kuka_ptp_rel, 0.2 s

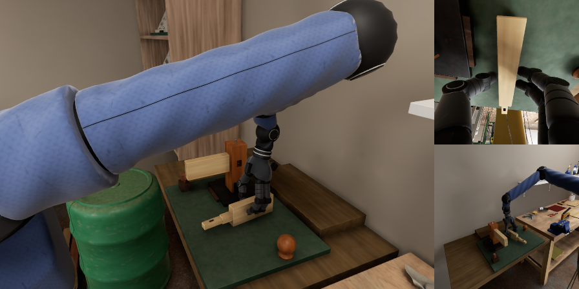R joints 109 26 -125 100 -63 28 -96, 718 -129 52, -26 6 -96, -24 -97 1, 37, tips 0 -30 175, 15 30 177, -15 30 177. Torso joints 719. Base. Camera 104 -658 606, 62 69 -38, 74 -68 -2

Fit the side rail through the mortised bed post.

PTP_REL {A1 -0.31, A2 -0.02, A3 -0.06, A4 -0.06, A5 0.15, A6 -0.27, A7 -0.01}
GRIP(29.6)
SET_thumb({thumb_x 0.0, thumb_y 2.8, thumb_z -0.1})
SET_index({index_x 0.0, index_y -3.0, index_z -0.1})
SET_middle({middle_x 0.0, middle_y -2.0, middle_z 0.0})
